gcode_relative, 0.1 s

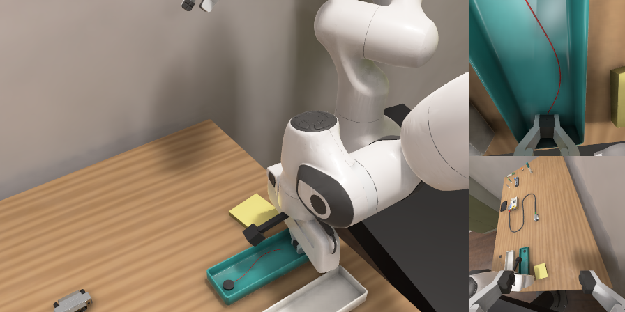R 436 -379 374, 69 30 -66, 6 -93 -37, 80. L 362 -88 16, 0 0 -100, -1 -100 0, 0. Camera 715 443 756, -30 -70 -64, -92 39 0

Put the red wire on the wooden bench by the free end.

T2 G91 G1 X0.0 Y0.0 Z3.5
